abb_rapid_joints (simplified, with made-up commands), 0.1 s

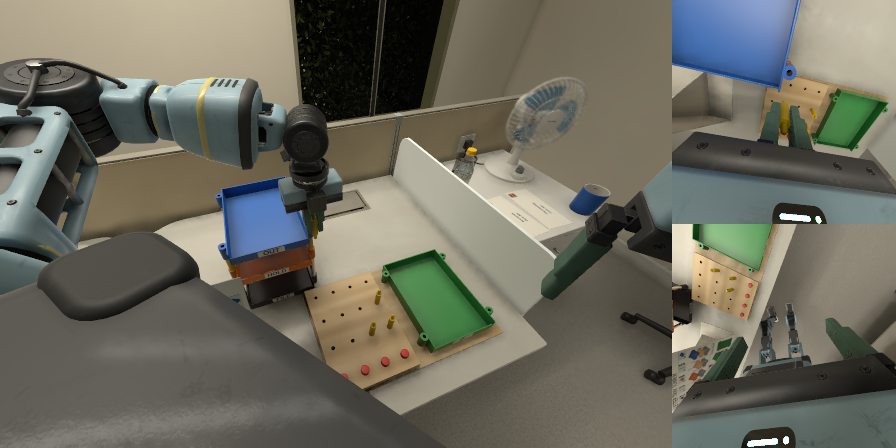R joints 113 29 -62 116 -69 115 -87, 347 -116 454, 0 0 -100, 0 -100 0, 110. L joints 126 57 -115 113 96 -79 -74, 439 293 269, 2 1 -100, 79 -61 1, 13. Torso joints 482. Base. Head 32 44. Camera 128 43 658, 61 38 -69, 53 -85 0
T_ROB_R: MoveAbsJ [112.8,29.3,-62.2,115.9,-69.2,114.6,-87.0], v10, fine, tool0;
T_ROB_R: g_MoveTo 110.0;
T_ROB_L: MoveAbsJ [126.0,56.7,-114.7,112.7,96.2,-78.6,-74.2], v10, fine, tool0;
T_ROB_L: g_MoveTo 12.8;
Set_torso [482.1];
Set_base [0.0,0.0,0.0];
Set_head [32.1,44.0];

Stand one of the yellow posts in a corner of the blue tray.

T_ROB_R: MoveAbsJ [112.8,29.3,-62.2,115.8,-69.3,114.6,-87.0], v10, fine, tool0;
T_ROB_L: MoveAbsJ [128.7,63.0,-114.7,110.8,97.4,-82.8,-82.2], v400, fine, tool0;
T_ROB_L: g_MoveTo 0.0;
